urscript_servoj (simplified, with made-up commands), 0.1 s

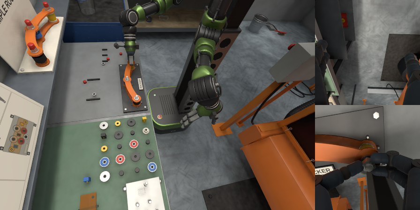R joints -36 3 87 30 -69 123, 409 72 67, -1 -6 -100, -5 -100 6, 10, tips 0 -14 127, 12 13 129, -12 13 129. L joints 64 -8 109 -40 -108 -77, 162 541 130, 3 8 -100, -100 7 -2, 126, tips 0 75 145, 12 -74 147, -12 -74 147. Torso joints 825. Base. Camera 465 762 702, -21 -50 -84, -97 20 12
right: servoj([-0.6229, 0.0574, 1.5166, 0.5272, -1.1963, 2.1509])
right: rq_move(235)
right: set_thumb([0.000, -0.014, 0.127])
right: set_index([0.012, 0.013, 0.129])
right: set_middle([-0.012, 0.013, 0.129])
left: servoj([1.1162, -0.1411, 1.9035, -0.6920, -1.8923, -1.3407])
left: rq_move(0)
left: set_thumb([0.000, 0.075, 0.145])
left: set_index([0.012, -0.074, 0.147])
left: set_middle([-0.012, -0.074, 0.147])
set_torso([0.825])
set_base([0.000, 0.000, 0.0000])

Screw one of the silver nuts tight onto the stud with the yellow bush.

right: servoj([-0.6903, 0.0017, 1.5822, 0.2145, -0.9688, 2.7722])
right: rq_move(255)
right: set_thumb([0.000, -0.005, 0.122])
right: set_index([0.012, 0.007, 0.126])
right: set_middle([-0.012, 0.006, 0.126])
left: servoj([1.1174, -0.1420, 1.9043, -0.6915, -1.8911, -1.3412])
set_base([0.000, 0.000, -0.0004])
